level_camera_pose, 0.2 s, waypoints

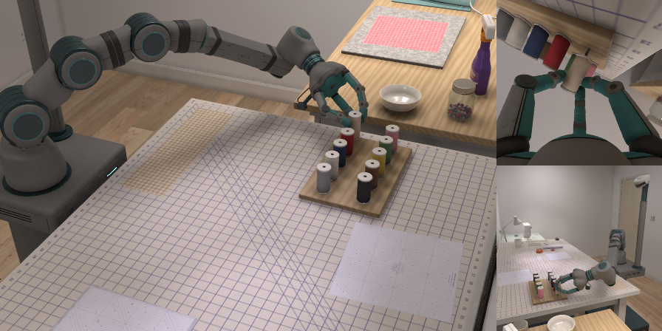R 257 932 1570, 53 40 -75, 81 2 58, 24, tips 0 -38 181, 10 9 179, -11 8 179. Camera 1018, -2 57 82, 100 3 0
R564733642553540425581502558024t500500500i500500500m500500500

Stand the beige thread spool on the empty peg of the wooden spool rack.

R564736642553540425581501558009t500523490i495484494m505485494
